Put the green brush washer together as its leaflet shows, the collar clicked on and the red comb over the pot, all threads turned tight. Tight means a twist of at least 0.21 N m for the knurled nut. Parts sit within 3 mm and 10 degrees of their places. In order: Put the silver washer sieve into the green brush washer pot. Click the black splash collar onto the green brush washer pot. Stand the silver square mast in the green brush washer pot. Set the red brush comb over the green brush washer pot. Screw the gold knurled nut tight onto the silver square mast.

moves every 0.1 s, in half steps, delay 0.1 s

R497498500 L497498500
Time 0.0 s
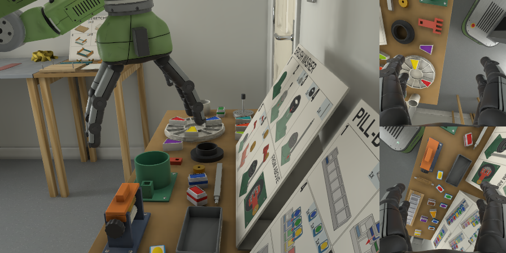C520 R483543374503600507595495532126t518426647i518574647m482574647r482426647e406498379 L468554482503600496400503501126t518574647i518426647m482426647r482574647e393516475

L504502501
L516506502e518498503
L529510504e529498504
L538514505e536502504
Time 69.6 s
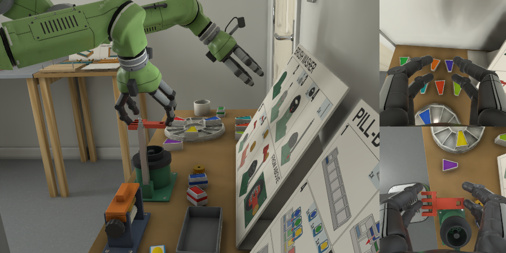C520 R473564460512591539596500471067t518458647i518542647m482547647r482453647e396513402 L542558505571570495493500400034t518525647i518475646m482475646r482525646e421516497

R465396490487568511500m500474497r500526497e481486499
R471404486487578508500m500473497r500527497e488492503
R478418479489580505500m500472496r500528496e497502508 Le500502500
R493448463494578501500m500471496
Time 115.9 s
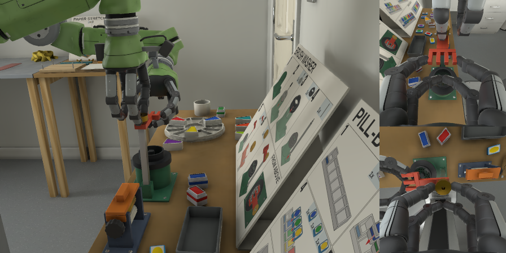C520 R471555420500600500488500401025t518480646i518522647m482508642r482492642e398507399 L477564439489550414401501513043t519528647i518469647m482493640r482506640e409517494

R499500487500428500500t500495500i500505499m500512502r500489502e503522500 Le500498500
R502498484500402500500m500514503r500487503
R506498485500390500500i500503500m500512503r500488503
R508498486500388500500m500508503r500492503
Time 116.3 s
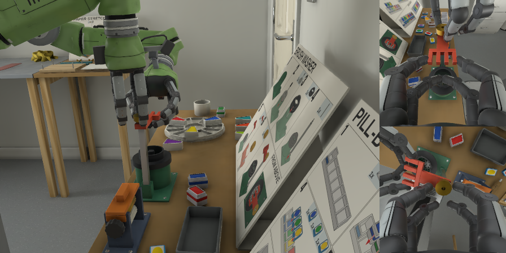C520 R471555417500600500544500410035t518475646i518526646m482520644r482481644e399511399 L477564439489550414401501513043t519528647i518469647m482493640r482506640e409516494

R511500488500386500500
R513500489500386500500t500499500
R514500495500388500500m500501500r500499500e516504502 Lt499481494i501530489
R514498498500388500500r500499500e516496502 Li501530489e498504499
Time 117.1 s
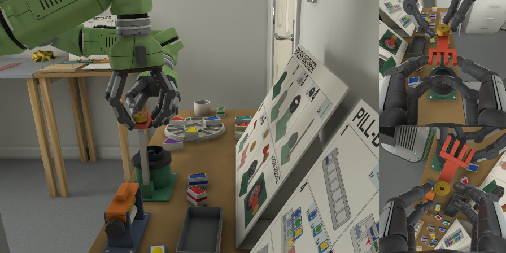C520 R477555415500600500587500550036t518474646i518527646m482526647r482474646e405514400 L477564439489550414401501513043t518528647i518470646m482493640r482506640e409517494

R509498514500386500500e511496505 Li501530490
R505498516500388500500e509496504 Li502530490
R501500516500388500500e506500505 Li502530490
R498498516500388500500e502500504 Li502530490
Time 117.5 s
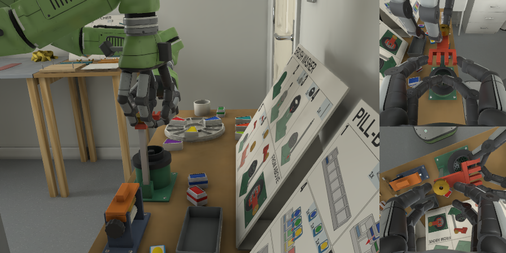C520 R479555418500600500523500597036t518474646i518527646m482526647r482474646e407513401 L477564439489550414401501513043t518528647i518470646m482493640r482506640e409516494

R495500516500386500500e502500504 Li502530490
R493500517500386500500e498502503 Li502530490
R489500515500386500500e494502501 Li502530490
R486498512500386500500e492500501 Li502530490
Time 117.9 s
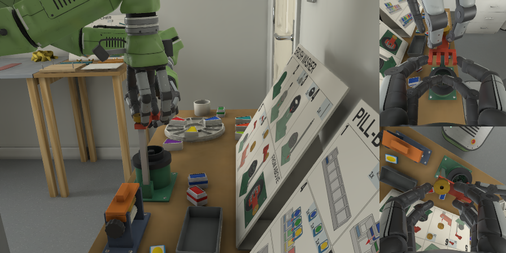C520 R479555422500600500444500583036t518474646i518527646m482526647r482474646e407514402 L477564439489550414401501513043t518528647i518470646m482493640r482506640e409517494

R484498508500388500500e490502500 Li502530490
R481498506500388500500e487502498 Li502530490
R479500502500386500500e487502498 Li502530490
R481498499500386500500e485502497 Li502530490
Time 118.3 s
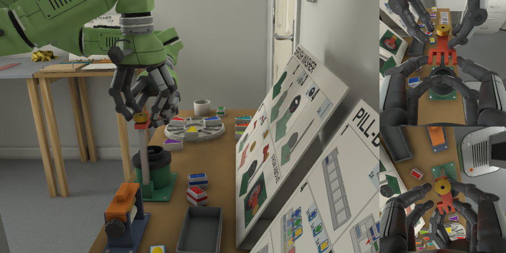C520 R476555424500600500401500516036t518474646i518527646m482526647r482474646e404514402 L477564439489550414401501513043t518528647i518470646m482493640r482506640e409516494

R481500496500388500500e486502495 Li502530490
R483498493500390500500e486504495 Li502530490
R486500492500398500500 Li502530490
R489500492500410500500 Li502530490
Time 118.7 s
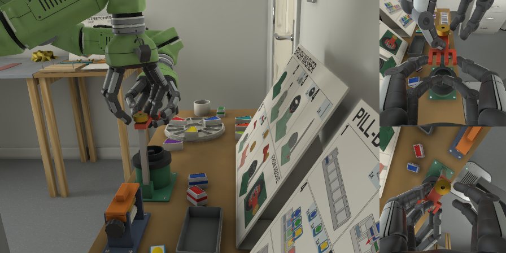C520 R472555423500600500420500440036t518474646i518527646m482526647r482474646e401515401 L477564439489550414401501513043t518528647i518470646m482493640r482506640e409516494

R491498491500432500500 Li502530490
R493498493500452500500 Li502530490
R496500495500472500500 Li502530490
R498500496500486500500 Li502530490
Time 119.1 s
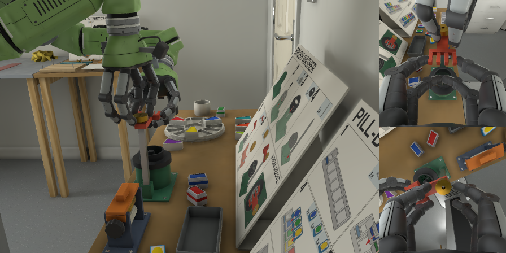C520 R471555421500600500455500411036t518474646i518527646m482526647r482474646e401517401 L477564439489550414401501513043t518528647i518470646m482493640r482506640e409516494

R498500499500494500500 Li502530490
Li502530490
R497498500 Li502530490
Li502530490
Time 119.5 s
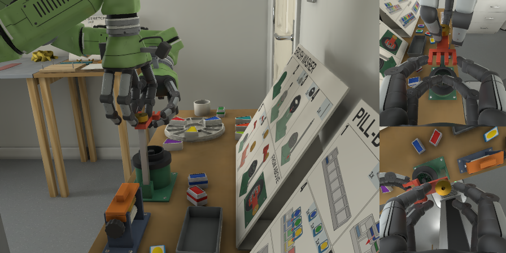C520 R471555421500600500459500409036t518474646i518527646m482526647r482474646e401517401 L477564439489550414401501513043t518528647i518470646m482493640r482506640e409516494

Rt500502500i500498500m500497500r500502500 Li502530490
R497500500500502500500t500507500i500493500m500492500r500508500 Li502530490
R497500500500504500500t500511500i500489500m500490500r500510500 Li502530490
R499500502500506500500t500502500i500496500m500495499r500504499 Li502530490
R499498502500510500500t500504498i500491497m500491497r500508497 Li502530490
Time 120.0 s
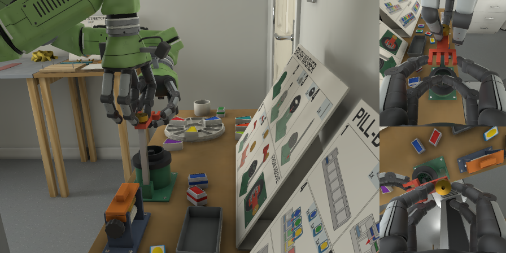C520 R471555421500600500457500410024t518481647i518521647m482518647r482482646e401517401 L477564439489550414401501513043t518528647i518470646m482493640r482506640e409516494

R499498502500518500500t500509496i500485494m500487495r500513495 Li502530490
R500498503500528500500i500485494m500488495r500512495 Li502530490
R504498505500548500500t500511497i500483495m500491497r500509497 Li502530490
R506498509500568500500i500483495 Li502530490
